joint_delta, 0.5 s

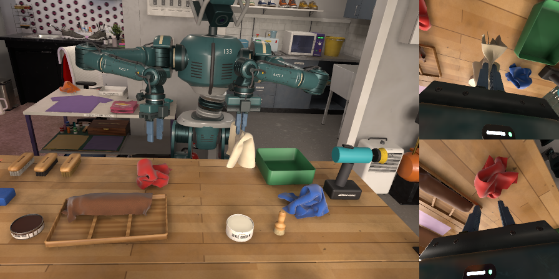R joints 97 53 -99 119 82 -81 7, 430 -200 171, 18 0 -98, -85 50 -15, 39. L joints 87 30 -78 102 86 -100 76, 454 94 220, 7 1 -100, -9 100 1, 6. Torso joints 488. Base. Camera 1352 -60 604, -90 5 -43, 3 100 6

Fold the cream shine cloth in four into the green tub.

R492499493499489509502500 L474548500563504518515499 T508 B500500500
